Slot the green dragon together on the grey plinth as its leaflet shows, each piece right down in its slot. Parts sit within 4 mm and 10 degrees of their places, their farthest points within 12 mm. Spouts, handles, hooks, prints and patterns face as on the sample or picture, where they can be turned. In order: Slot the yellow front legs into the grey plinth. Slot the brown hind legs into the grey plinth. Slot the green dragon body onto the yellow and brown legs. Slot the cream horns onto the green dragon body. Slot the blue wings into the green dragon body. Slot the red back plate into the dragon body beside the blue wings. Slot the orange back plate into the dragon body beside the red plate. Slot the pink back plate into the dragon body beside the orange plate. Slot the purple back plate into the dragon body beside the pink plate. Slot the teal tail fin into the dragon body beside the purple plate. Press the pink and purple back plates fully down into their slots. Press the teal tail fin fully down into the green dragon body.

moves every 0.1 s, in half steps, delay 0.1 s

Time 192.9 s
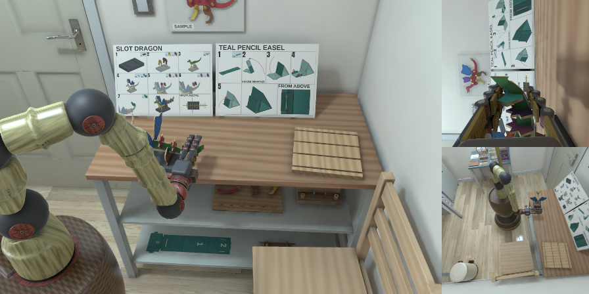C541 R466718502522495597503600504043e417623420

hold
hold
hold
R498496499501502502496
R496496499499502504492
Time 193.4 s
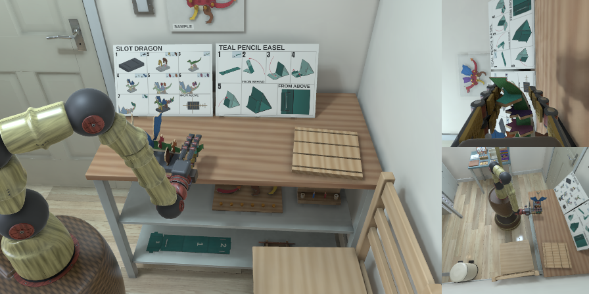C541 R466718502522495597502600504051e417623420

R496494499
R498494499500500500488
hold
hold
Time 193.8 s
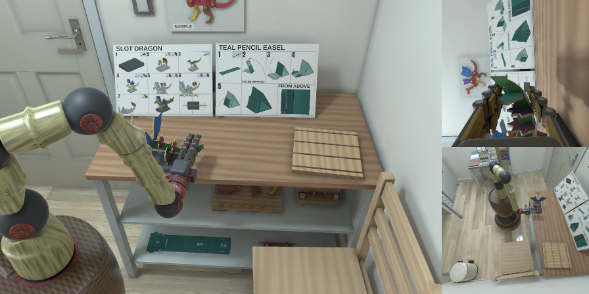C541 R466717502523496597501600504044e416622420

R498500501499500498500
R498500499
R498500499
hold
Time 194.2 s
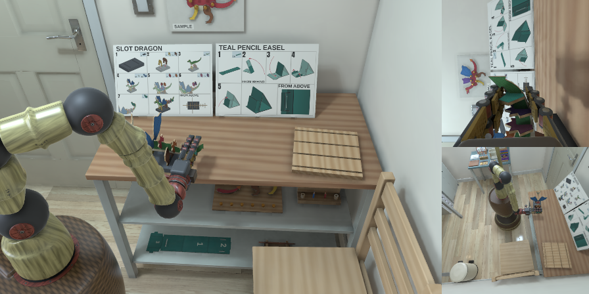C541 R466718502523496597502600504039e416623420

hold
R498498499500500500492
hold
R498500499
R498500499499500498500
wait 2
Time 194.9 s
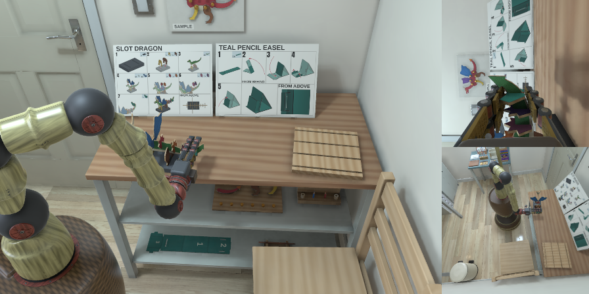C541 R466718502523496597503600503035e417623420

hold
R498498501
R501500502499498502507
hold
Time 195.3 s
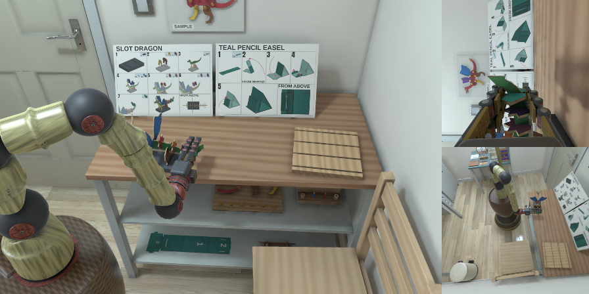C541 R466718502523496597503600503034e417623420

R500500500499498502500
R500498500
hold
hold
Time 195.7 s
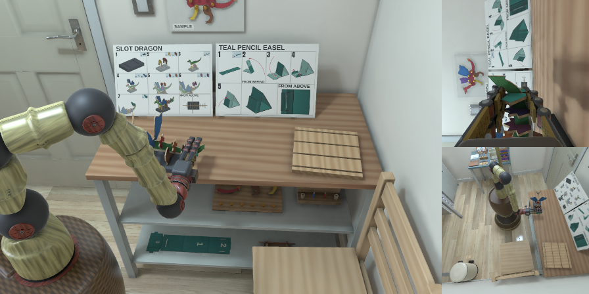C541 R466719503522498598501600502033e417623420

hold
hold
R498496499500500500521
hold
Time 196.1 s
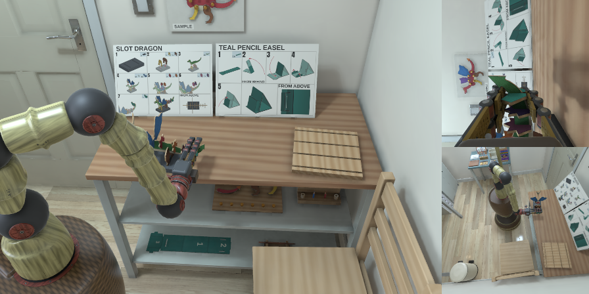C541 R466719503522498598501600502033e417623420

hold
hold
hold
hold
